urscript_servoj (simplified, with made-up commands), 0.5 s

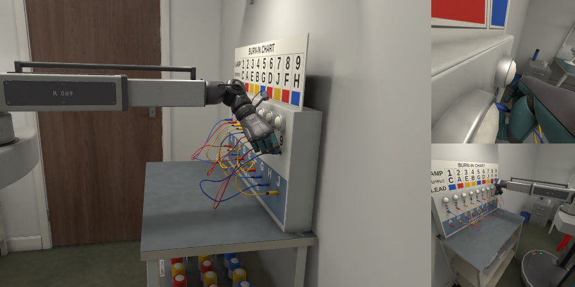R joints -3 89 201 -43 -74 115, 825 -80 224, 46 -5 -89, -9 -100 1, 8, tips 17 29 104, 18 67 105, 6 35 82, -9 30 74, -18 31 65. Torso joints 700. Base. Camera 415 -907 469, 26 94 -23, 97 -26 2
servoj([-0.0600, 1.5609, 0.201, -0.7538, -1.2845, 2.0006])
rq_move(234)
set_thumb([0.017, 0.029, 0.104])
set_index([0.018, 0.067, 0.105])
set_middle([0.006, 0.035, 0.082])
set_ring([-0.009, 0.030, 0.074])
set_little([-0.018, 0.031, 0.065])
set_torso([0.700])
set_base([0.000, 0.000, 0.0000])

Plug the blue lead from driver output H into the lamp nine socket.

servoj([-0.0684, 1.5639, 0.112, -0.7478, -1.2426, 2.0273])
rq_move(189)
set_thumb([0.016, 0.018, 0.106])
set_index([0.016, 0.078, 0.106])
set_middle([0.006, 0.036, 0.086])
set_ring([-0.008, 0.031, 0.077])
set_little([-0.018, 0.033, 0.071])
